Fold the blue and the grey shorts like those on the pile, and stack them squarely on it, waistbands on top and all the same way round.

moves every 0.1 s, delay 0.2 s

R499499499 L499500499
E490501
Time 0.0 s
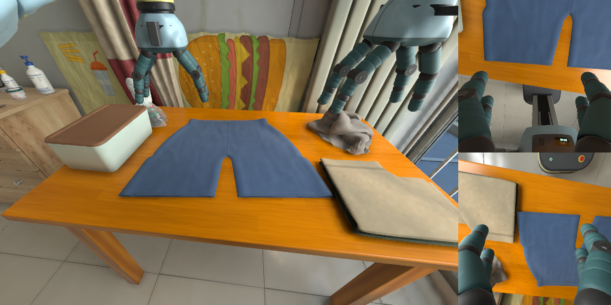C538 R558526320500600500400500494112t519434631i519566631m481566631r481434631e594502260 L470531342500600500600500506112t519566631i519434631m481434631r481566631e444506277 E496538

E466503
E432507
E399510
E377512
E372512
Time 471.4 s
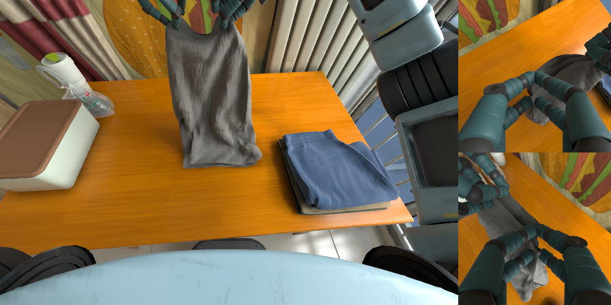C558 R496539367445576535559506580000t518497631i519506632m481511630r481492629e573541304 L470540367530586541587494451000t519504631i519495632m481490630r481507628e407517288 E500558

R504468495500490500500 L504468496500508500500
R502481496500494500500 L503481497
hold
hold
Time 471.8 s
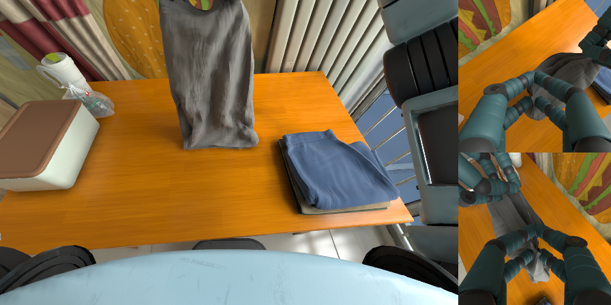C558 R497527365441576526548506588000t518497631i519506632m481511630r481492629e568533304 L472527366534586538582494442000t519504631i519495632m481490630r481507629e412513289 E500558

hold
hold
hold
hold
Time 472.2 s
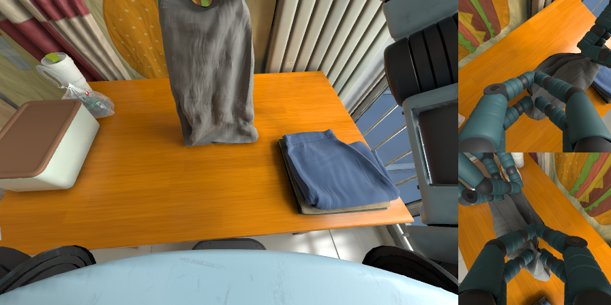C558 R497526365441576526547507588000t518497631i519506632m481511630r481492629e567531303 L472526366534586538581494441000t519504631i519495632m481490630r481507629e413513289 E500558

R501497499 L500497499
R501492499e501491500 L500492499e502492501
R501484498e501483500 L500484499e502484501
R501474498e500474500 L501474498e502475501
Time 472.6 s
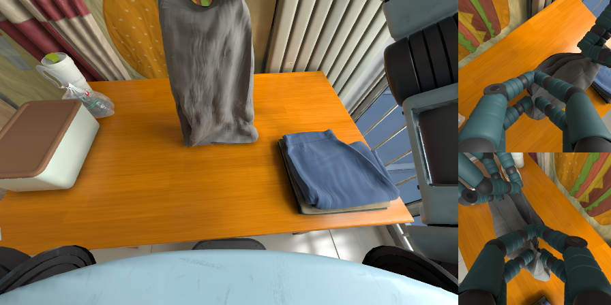C558 R497526365441576526547506588000t518497631i519506632m481511630r481492629e567531303 L472526366534586538581494442000t519504631i519495632m481490630r481507629e413513289 E500558

R501466497e497468499 L501467498e504470501
R501463498e495465499 L501463498e505469502
R500465498e497467499 L500465498e504469502
R500467499e498468500 L500467498e503470502
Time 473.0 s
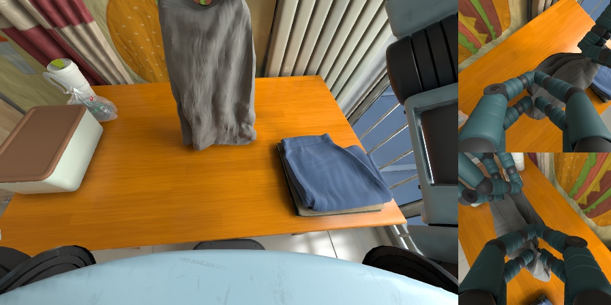C558 R498525365441576526547506588000t518497631i519506632m481511630r481492629e567532303 L472526366534586538581494442000t519504631i519495632m481490630r481507629e413514289 E500558

R500468499e498469500 L500468499e502470501
R501469498e499469500 L501469499e502469501
R501469498e499470500 L501469498e502469501
R501469498e499469500 L501469498e502470501
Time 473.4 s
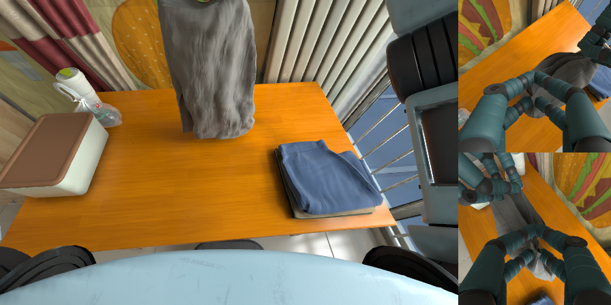C558 R497524365441576526547506588000t518497631i519506632m481511630r481492629e566531303 L472525366534586538581494442000t519504631i519495632m481490630r481507629e414514289 E500558

R501471498e500471500 L501471498e501471501
R501476498e502476501 L500476498e499474501
R501485498e501485501 L500485498
Re501493500
